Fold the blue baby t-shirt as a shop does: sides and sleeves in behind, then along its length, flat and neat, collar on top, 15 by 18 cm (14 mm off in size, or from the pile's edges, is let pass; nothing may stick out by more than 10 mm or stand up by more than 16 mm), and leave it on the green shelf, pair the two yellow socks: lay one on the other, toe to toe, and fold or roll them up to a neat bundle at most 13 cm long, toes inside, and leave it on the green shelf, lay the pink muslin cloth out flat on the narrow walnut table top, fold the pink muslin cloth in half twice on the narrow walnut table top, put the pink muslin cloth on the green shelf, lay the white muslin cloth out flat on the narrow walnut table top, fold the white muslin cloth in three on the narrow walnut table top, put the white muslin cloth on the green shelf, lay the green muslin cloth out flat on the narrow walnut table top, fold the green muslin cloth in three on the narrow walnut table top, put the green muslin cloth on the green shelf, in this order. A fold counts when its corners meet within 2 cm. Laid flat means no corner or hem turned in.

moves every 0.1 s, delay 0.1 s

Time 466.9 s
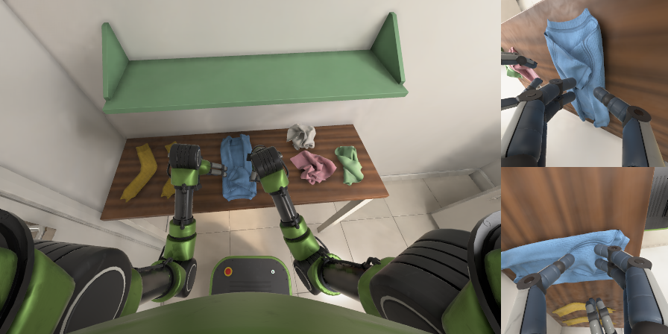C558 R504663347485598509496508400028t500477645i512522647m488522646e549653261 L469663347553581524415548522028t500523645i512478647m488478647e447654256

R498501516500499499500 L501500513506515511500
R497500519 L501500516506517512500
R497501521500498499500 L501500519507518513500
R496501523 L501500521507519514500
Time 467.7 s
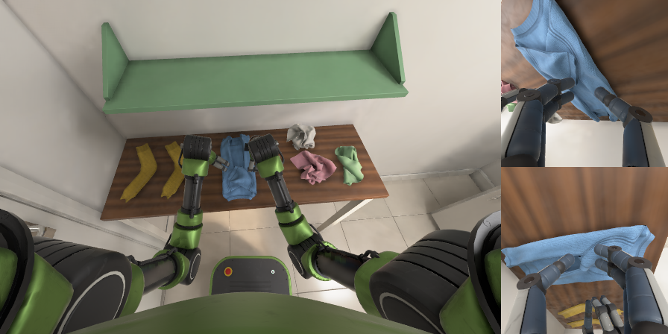C559 R504668358486599508498508400028t500477645i512522647m488522646e545654268 L471667356537591518422520559029t500524645i512478647m488478647e450656263

R495502530 L501501528508519513500
R495502531 L501501530507519513500
R495502533500499499500 L501502531505520512500
R495503534500498499500 L501502534502521511500
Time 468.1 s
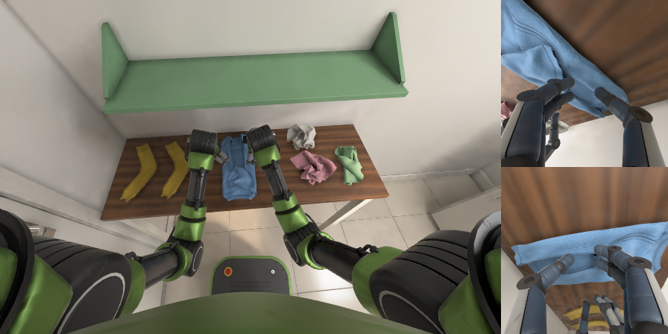C559 R502669368487599507500507400028t500477645i512522647m488522646e542651276 L471668365528594518435505576029t500524645i512478647m488478647e452655268

R494504537499498499500 L502503537500522510500
R494505539499498499500 L502504540499522510500
R493505542499499498500 L502506543499522510500
R493505544499499498500 L502506545499522509500
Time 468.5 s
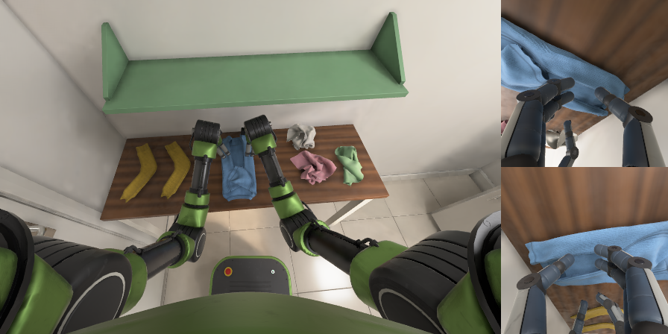C559 R500670380488599505502506400028t500477645i512522647m488522646e539646286 L471669377520597512455499589029t500524645i512478647m488478647e453651279

R493505543 L502506545499521509500
R493505541499499499500 L503506542499519508500
R494504535 L503506537499516507500
R496503530500499499500 L502505531500514506500
